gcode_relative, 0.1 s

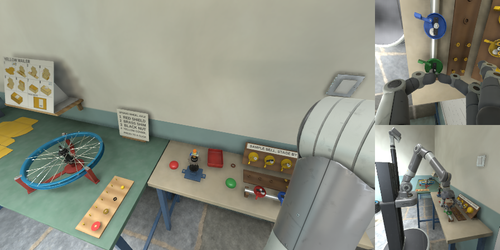R 439 -290 93, 19 -1 -98, 98 -6 19, 3, tips 0 -16 158, 30 101 173, 0 11 160, -30 100 174. Base. Camera 25 175 735, 76 17 -62, 22 -98 0

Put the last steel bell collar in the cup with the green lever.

G91 G1 X0.5 Y-0.1 Z-1.6 A0.0 B0.0 C0.0 S0.0
